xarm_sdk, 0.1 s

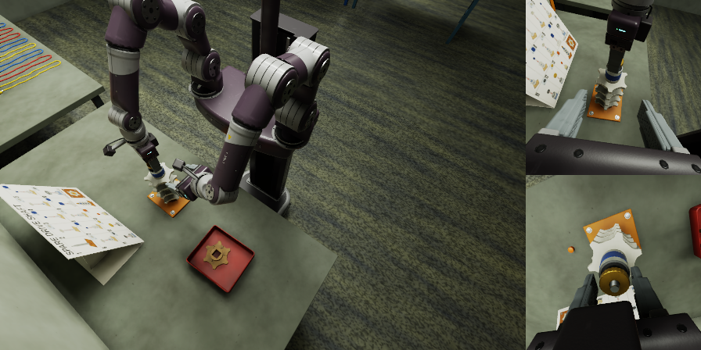R 389 -165 262, 0 -1 -100, 19 98 -1, 49. L 395 0 334, -2 -82 -57, -100 2 0, 72. Base. Camera 585 408 1001, -45 -27 -85, -57 82 4
right.set_servo_cartesian([389.4, -165.1, 261.9, -179.6, 0.1, 169.3])
right.set_gripper_position(443)
left.set_servo_cartesian([395.3, 0.3, 333.8, 179.9, -55.2, -91.2])
left.set_gripper_position(648)
base.move(0.0, 0.0, 0.0)

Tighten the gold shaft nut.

right.set_servo_cartesian([389.4, -165.2, 261.7, -179.7, 0.0, 169.2])
